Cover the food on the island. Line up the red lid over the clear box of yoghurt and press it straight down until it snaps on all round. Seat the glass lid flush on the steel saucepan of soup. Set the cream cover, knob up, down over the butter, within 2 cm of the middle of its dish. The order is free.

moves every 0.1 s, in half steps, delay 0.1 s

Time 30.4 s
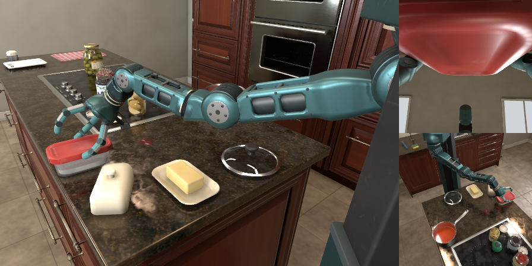C527 R413598427432562461518462409100t500436653i557533652m461522652e515562407

Rt500495500i504503500m494504500
Rt500491500i510506500m484509500
Rt500492500i510506501m479512501
Rt500496500i505503500m483510500
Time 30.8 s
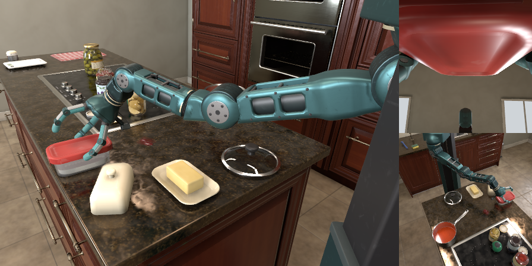C527 R413598428432562461518462409117t500429653i564537652m452528653e515562407

Rt500501500i499500500
Ri496498500
R500496500i496498500
R500482500i497498500
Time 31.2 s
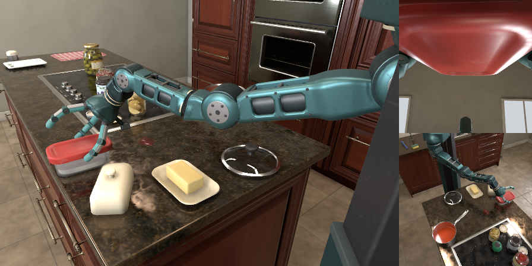C527 R413598428432562461518462409128t500428653i565537652m439535652e515562407

R503464496
R512462474
R524470450
R534488434
